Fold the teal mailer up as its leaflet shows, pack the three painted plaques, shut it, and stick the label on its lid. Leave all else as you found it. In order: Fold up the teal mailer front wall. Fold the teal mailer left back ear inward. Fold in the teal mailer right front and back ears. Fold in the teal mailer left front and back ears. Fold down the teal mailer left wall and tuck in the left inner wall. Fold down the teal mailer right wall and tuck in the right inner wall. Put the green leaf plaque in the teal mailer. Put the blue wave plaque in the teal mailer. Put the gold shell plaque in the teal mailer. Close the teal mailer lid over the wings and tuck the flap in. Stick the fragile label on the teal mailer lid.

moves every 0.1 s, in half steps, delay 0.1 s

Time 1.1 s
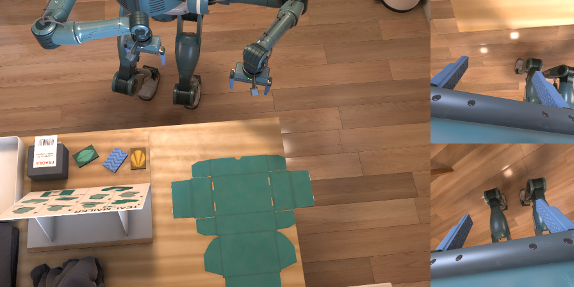C568 R444859472500600500402500520110e370812469 L536851438500600500402499520110e574810502

hold
R500496500 L500496500
R500486500e500486500 L500486500e500486500
R500474500e500472500 L500474500e500474500
R500462500e500464500 L500462500e500462500
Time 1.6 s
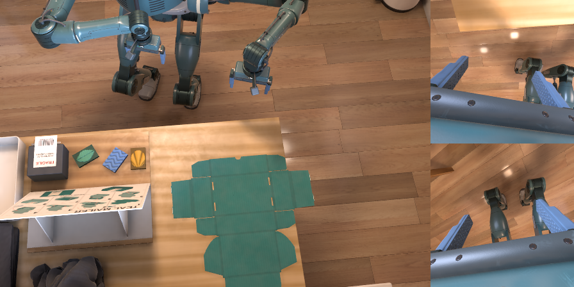C568 R444857472500600500402500520110e370811469 L536849438500600500402499520110e573808502

R500452500e500458500 L500452500e500454500
R500450500e500454500 L500450500e500450500
R500454500e500454500 L500454500e500454500
R500456500e500454500 L500456500e500454500
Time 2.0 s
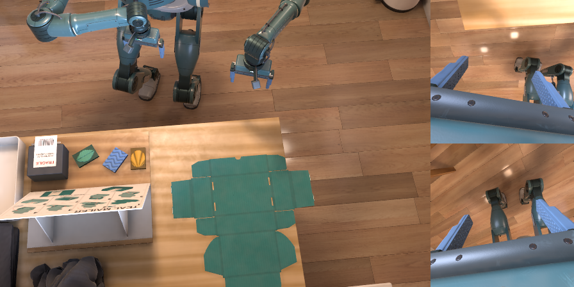C568 R444846472500600500402500520110e370802469 L536839438500600500402500520110e573798502

R500456500e500454500 L500456500e500454500
R500456500e500456500 L500456500e500456500
R500456500e500458500 L500456500e500458500
R500460500e500460500 L500460500e500460500
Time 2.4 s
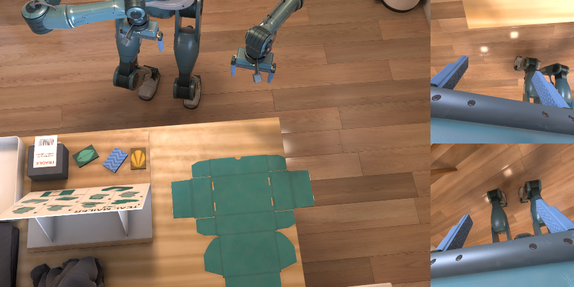C568 R444836472500600499402500520110e370791469 L536829438500600500402500520110e573788502

R500462500e500460500 L500460500e500460500
R500464500e500462500 L500462500e500462500
R500464500e500462500 L500464500e500464500
R500464500e500464500 L500466500e500464500
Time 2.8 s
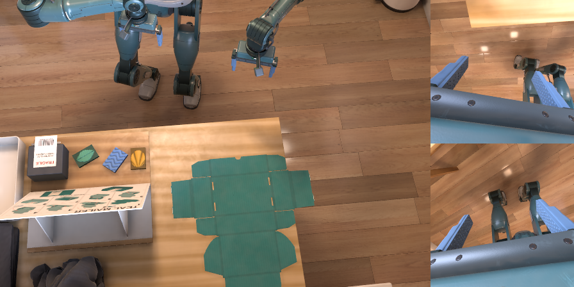C568 R444827472500600500402500520110e370783469 L536820438500600500402499520110e573779502

R500470500e500466500 L500470500e502468500
R500482500e500476500 L500480500e502480500
hold
hold
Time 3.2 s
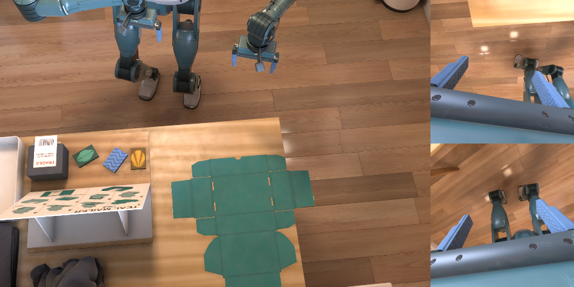C568 R444822472500600500402500520110e370775469 L536814438499600500402499520110e574773502

L500500500
hold
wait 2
B502503502
B504507504
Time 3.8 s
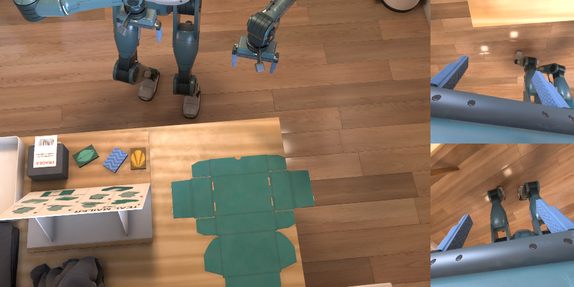C568 R444822472500600500402500520110e370776469 L536815438499600500402499520110e574773502

B507512506
B509515508
B511519510
B513522511
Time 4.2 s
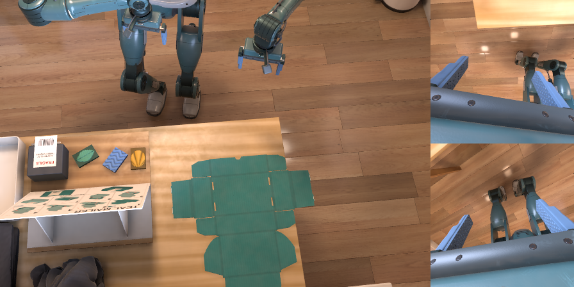C568 R450822468500600499402500518110e375775464 L542815436500600500402500518110e578773500

B515526513
B516528515
B518531516
B519533517
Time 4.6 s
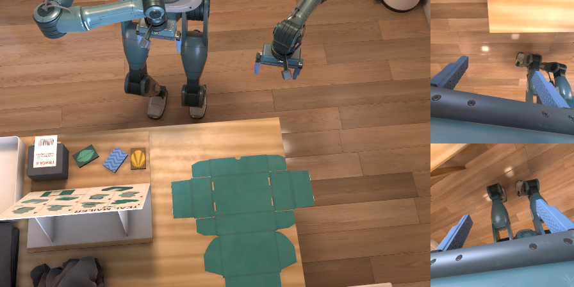C568 R462822460500600500401500514110e388775452 L556815432500600500401500514110e590773497

B520535518
B520536519
B521537520
B522538520
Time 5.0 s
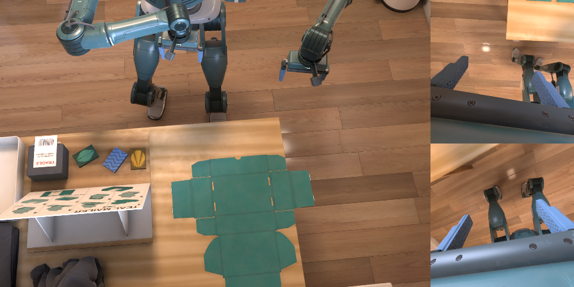C568 R481822450500600500400500509110e407775438 L575815426499600500400499509110e606773494

B522538520
B521537519
B520536519
B520535518
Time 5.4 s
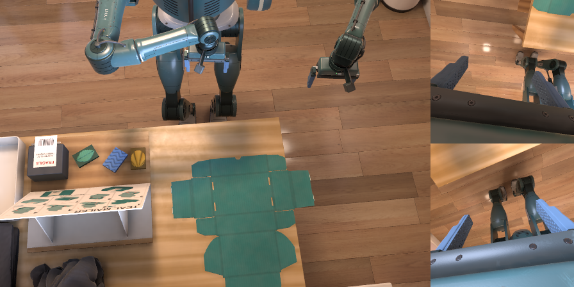C568 R501822439500600500400500503110e429775423 L597815422499600500400499502110e623773491

B519533517
B518531516
B516528515
B514525513
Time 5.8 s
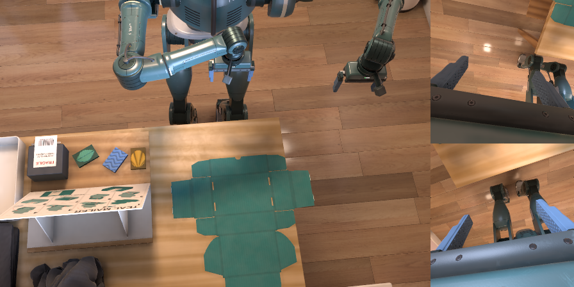C568 R520822431500600500400500497110e448775411 L617815419499600500400499497110e639773490

B513522512
B511518510
B508514508
B506511505
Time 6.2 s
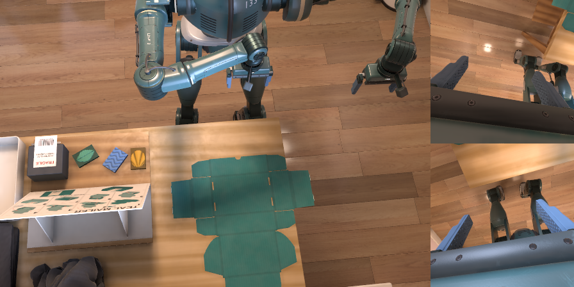C568 R533822427500600500400500494110e462775404 L630815418499600500400499493110e650773489

B504507503
hold
hold
hold
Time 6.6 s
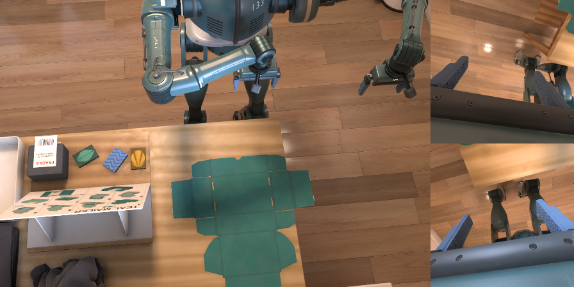C568 R537822425500600500400500492110e467775402 L635815418499600500400499492110e653773489

hold
hold
hold
L503504497498498500500
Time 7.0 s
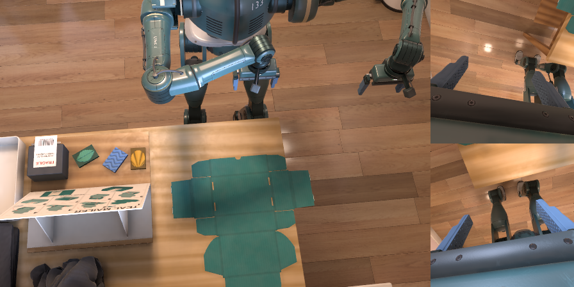C568 R537822425500600500400500492110e466775402 L634815418499600500400499492110e653773489

L508514492497494503500
L513526487495488505500
L518536479493484506500e502528501
L520546473491482506500
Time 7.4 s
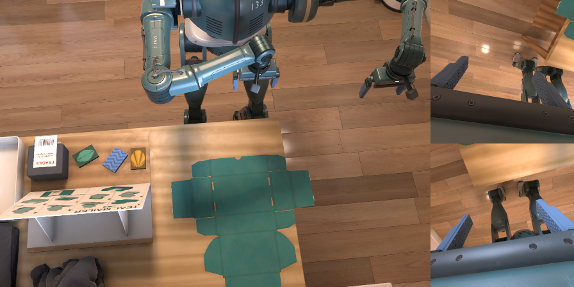C568 R537822425500600500400500492110e466775402 L636818416498600498401497487110e654777489

L523558466489478507500e501546494
L521572460489476507500e499556488
L516582453489476507500e496566482
L503588444489478507500e492572473
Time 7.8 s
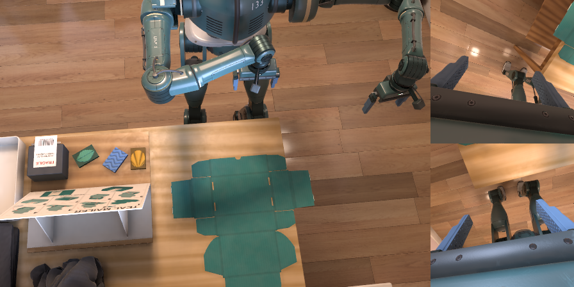C568 R537822425500600500400500492110e466775402 L640831409493599490404491472110e654787488

L494596438491480506500e487570464
L480600431491482504500e482570457
L466598424490486500500e475566448
L450596417489492498500e471558439
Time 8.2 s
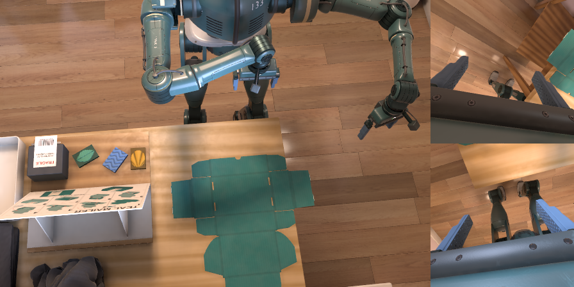C568 R537822425500600500400500492110e466775402 L639852395491598482410484459110e651803480

L434588411486498495500e465552432
L423576407486502491500e460544427
L414562407483506490500e455534424
L407548409483510488500e453524423
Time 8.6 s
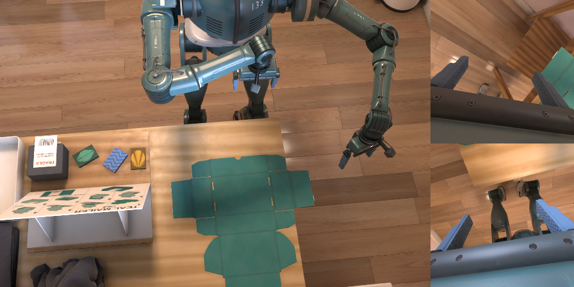C568 R537822425500600500400500492110e466775402 L624871376495596473410484458110e643815465

L405532411480514486500e451516425
L408518417480516484500e450508430
L410508423480518484500e451500433
L416498431478518485500e455494441
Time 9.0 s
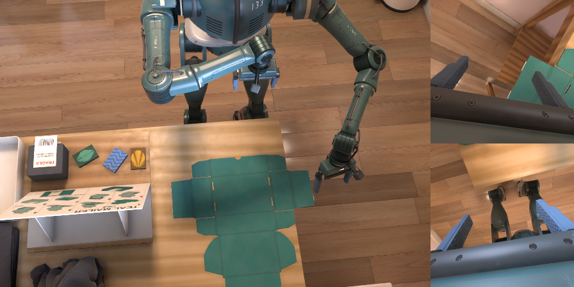C568 R537822425500600500400500492110e466775402 L603878356502592460405489470110e632819447

L427492441480516486500e459490450
L437488449483516488500e463488455
L449488459485514489500e472488468
L460488470488510493500e478490476
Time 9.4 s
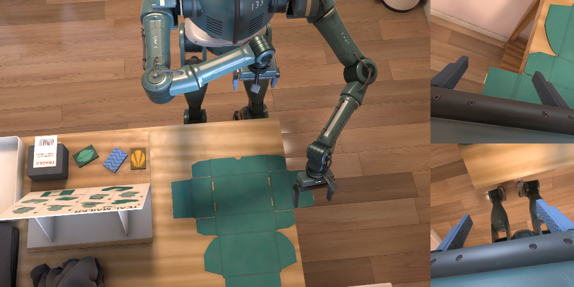C568 R537822425500600499400500492110e466775402 L587877342505584446401496484110e622817436

L475492481493508496500e486494485
L488496491495504497500e494498493
hold
hold
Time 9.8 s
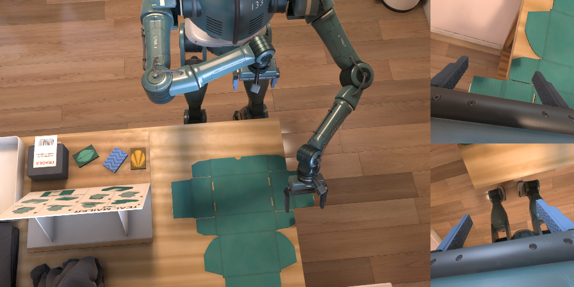C568 R537822425500600500400500492110e466776402 L581875337506580441400500490110e619815432

L500500500
hold
R495506495504508493460 L500500500502500500460
R483522481517530477460 L500500502502502500460
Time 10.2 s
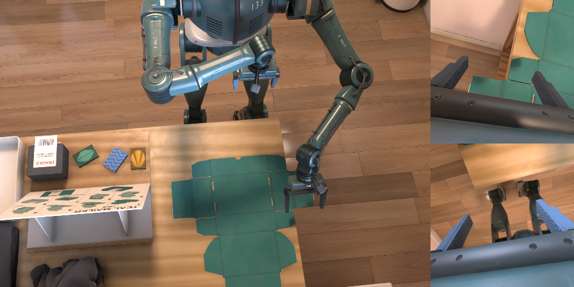C568 R537822425501600500400501493110e466776402 L580875337506580441400500490110e619815432

R474534469530550462460 L498500500500502500460
R471538464536560454460 L498500500500500500460
R473534463540564452460 L500500500500500500460
R475532463541568449460 L500500500500500500460
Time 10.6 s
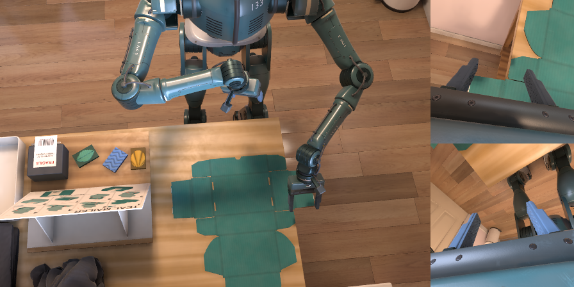C568 R531829418533593516410526534075e444790404 L580875338505581441400500491074e619815432

R476530458541570447460 L500500500500500500460
R475528455543572447460 L500500500500500500460
R472528451544574444460e404552605 L500500500500500500460
R469528448544572444460 L500500500500500500460
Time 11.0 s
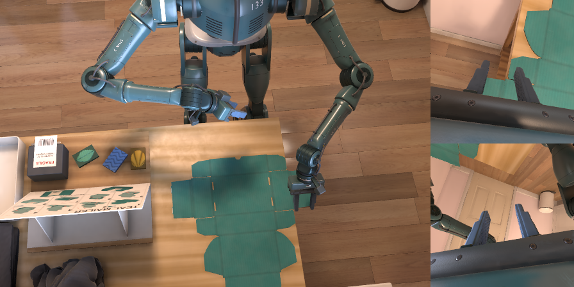C568 R526836409575565512457535583039e416808421 L580875338505581441400500491038e619815432

R467526446541570447465 L500500500500500500466
R467526446539568450500
R462528445538564452500
R458532442535560455500
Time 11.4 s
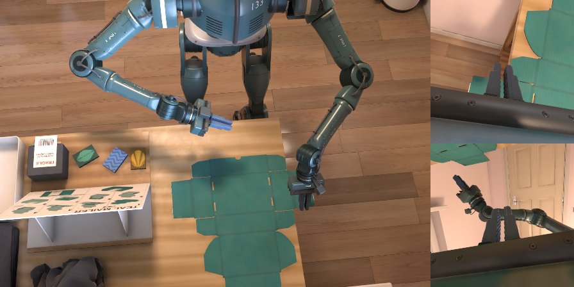C568 R518842397594530481516510598003e402816442 L580875338505581441400500491002e619815432

R462530451527548465500
R480518476514526482500
R497504495
hold
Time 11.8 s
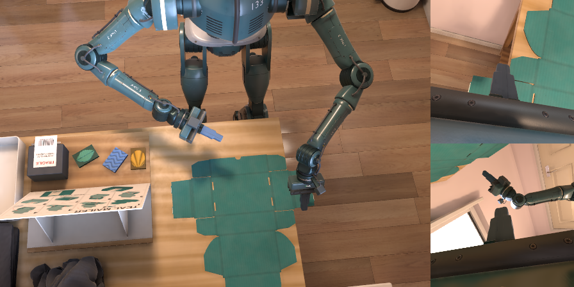C568 R511847389590516459543488589000e402827456 L580875338505581441400500491000e619815432

hold
hold
R501498494503502497500
R500498482512508491500
R497498468525514484500
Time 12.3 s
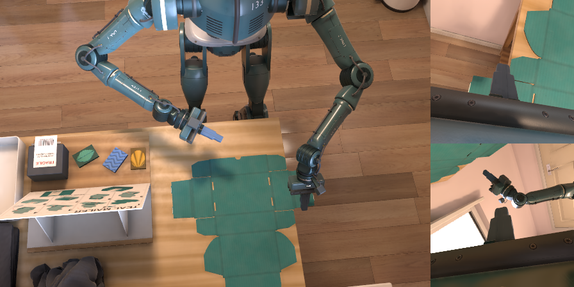C568 R511847388589515458544485588000e403827456 L580875338505581441400500491000e619815432

R495498454536520477500
R494500440546526471500
R489504429555532462500
R483508418562538457500
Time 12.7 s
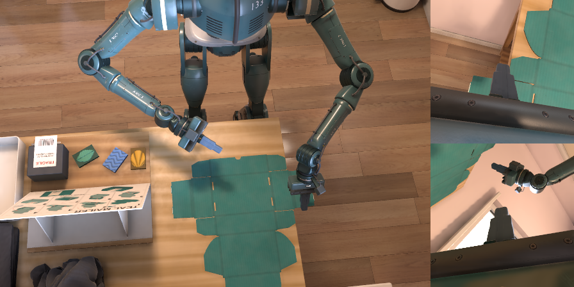C568 R510847376584512447552451570000e405828452 L580875338505581441400500491000e619815432

R479514410569542451500
R476522405575546445500
R471530404578550440500e528498454
R468538409578554438500e530494452
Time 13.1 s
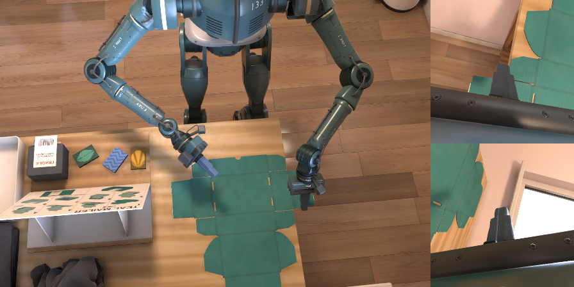C568 R505851356568516428536408514000e410829444 L580875338505581441400500491000e619815432

R466544416577558436500e532492451
R466546424577562435500e534488451
R466550434575564435500e534484451
R469550446570566440500e534482453
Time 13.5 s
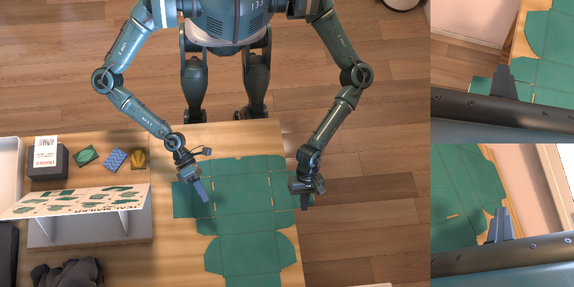C568 R498860338544535417480414453000e417828434 L580875338505581441400500491000e619815432

R469546458565566444500e534478453
R473540472558566449500e531476458
R477534481551564455500e530476462
R481528488544560461500e529476464
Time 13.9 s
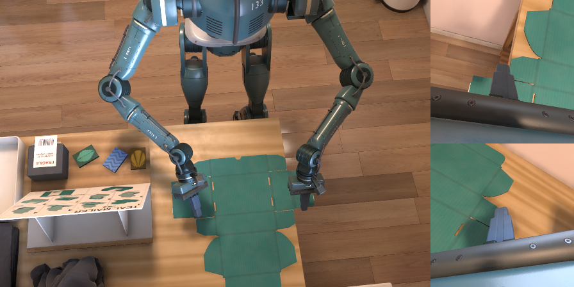C568 R491870329522559423425460448000e425823424 L580875338505581441400500491000e619815432

R484522493539556466500e526476469
R487516499532548472500e523478474
R490510502526540479500e518480481
R493506504519532485500e515484484
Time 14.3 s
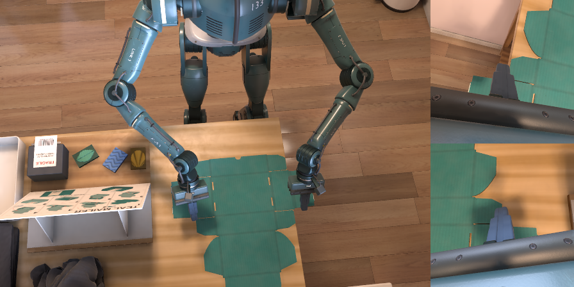C568 R488874328510575435403492477000e431818417 L580875338505581441400500491000e619815432

R497502503512522491500e510490489
R499502502507512496500
hold
hold
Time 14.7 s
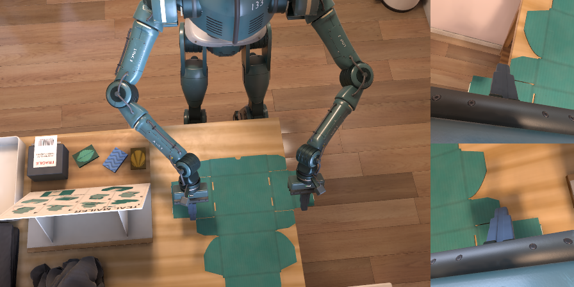C568 R487875329505580440400500491000e433816415 L580875338505581441400500491000e619815432

R498504499 L500504498
R494522491498498499500 L498524492498502500500
R490542484496498499500 L497546488496504499500
R490548486496498499500 L497552488496504499500
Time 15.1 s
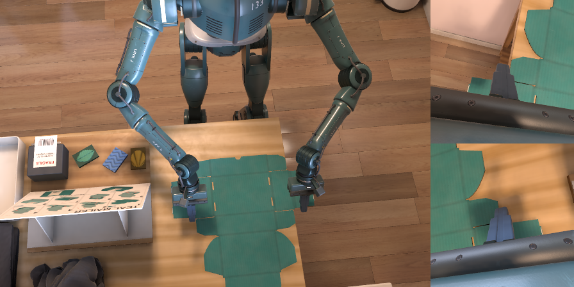C568 R486878327506580440400500490000e434817415 L580879336505580440400500492000e618816431

R492544494 L498546492
R496538499 L498540500500502500500
R498534509502500501500 L498534509502502500500
R498520533511500502500 L497520531513500501500
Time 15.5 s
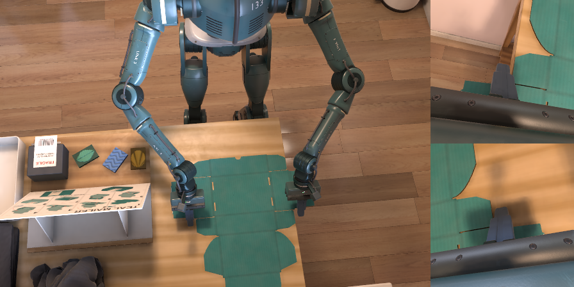C568 R485888326506579439401500490000e437821416 L580888335504579439400500494000e614821431

R494514561523500501500e473492506 L495508559523500503500
R493516584531498503500e467488508 L495502573530500503500e529484512
R493516592536498504500e471490509 L494502579533500502500e527482510
R494518596540500505500e477492507 L493502584535500502500e525486511
